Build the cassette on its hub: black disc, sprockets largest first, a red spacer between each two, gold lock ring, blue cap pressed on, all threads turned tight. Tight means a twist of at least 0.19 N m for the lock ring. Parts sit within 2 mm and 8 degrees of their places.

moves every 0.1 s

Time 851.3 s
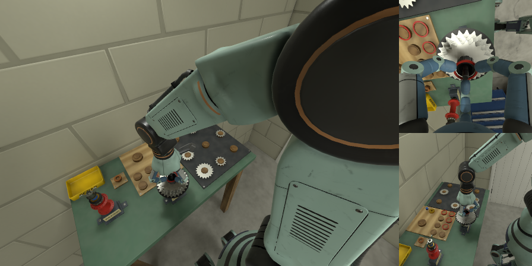C545 R476624317502600501498501400034t500475633i522513632m479512632e529508274

R500504500
R500505501
R500506500
R500507500
R500507500
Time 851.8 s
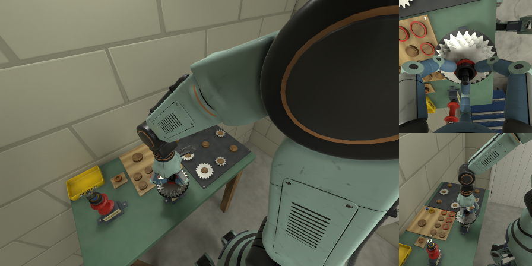C545 R476627317502600501498501400034t500475633i522513632m479512632e527509275

R500506500
R500505500
R500504500
hold
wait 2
Rt500505497i493495496m507496496
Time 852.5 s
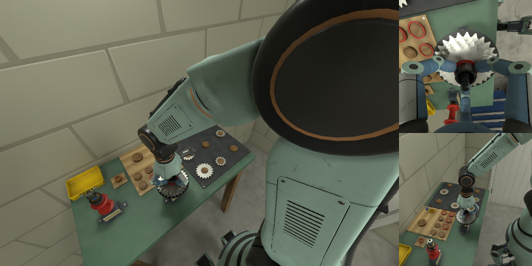C545 R476629317502600501498501400034t500475633i522513632m479512632e526509276

R500500500500499500500t500501500i499500500m501500500
R500499500t500498500i502501500m498501500
R500498500500501500500t500495500i504502500m496502500
R500496500t500492502i510505505m490506505
R500493500t500489509i515509513m485509513
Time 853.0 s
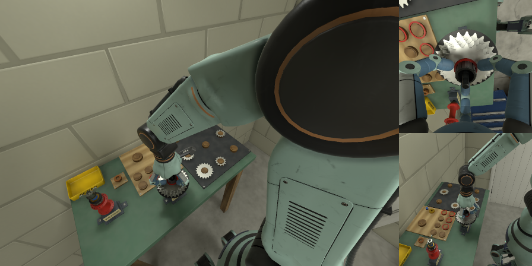C545 R476628317502600501498501400048t500469634i528516636m472516636e527509276

R501485500t500479513i515508511m485509511
R502477501500501500500i513507508m487508508
R506468505500502500500
R512466510500503500500
R523479520500503500500
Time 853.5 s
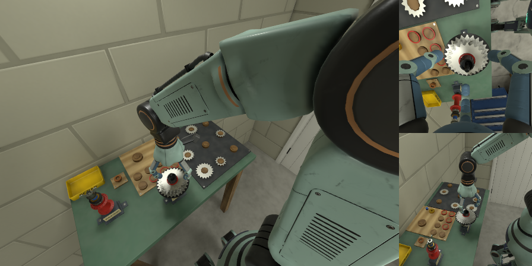C545 R480613320501600502495502400084t500450647i543525646m457525646e534507270

R533497528500503500500
R535515530500504500500
R533528528500504500500
R531536525500504499500
R527539522500503499500
